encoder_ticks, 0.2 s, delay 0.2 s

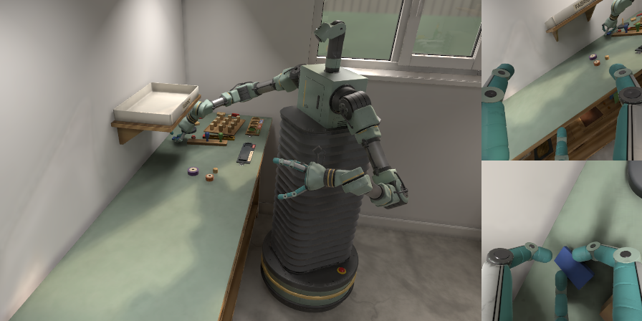R joints 49 52 -58 75 50 -67 -100, 646 -505 26, 57 -33 -75, -64 39 -66, 33, tips 0 -23 132, 22 12 132, -22 12 132. L joints -13 42 39 119 -93 78 -156, 408 358 240, 68 -71 -18, -71 -70 4, 142, tips 0 82 147, 71 -41 147, -71 -41 147. Torso joints 376. Base. Camera 919 1306 875, -30 -82 -48, -94 34 2
2610,2635,1392,2904,2617,1280,913,33,0,-23,132,22,12,132,-22,12,132,1905,2526,2494,3398,992,2940,278,142,0,82,147,71,-41,147,-71,-41,147,376,0,0,2048

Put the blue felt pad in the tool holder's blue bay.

2604,2677,1397,2923,2641,1295,891,30,0,-24,132,20,12,131,-20,11,131,1905,2526,2493,3397,992,2940,278,142,0,82,147,71,-41,147,-71,-41,147,376,0,0,2048
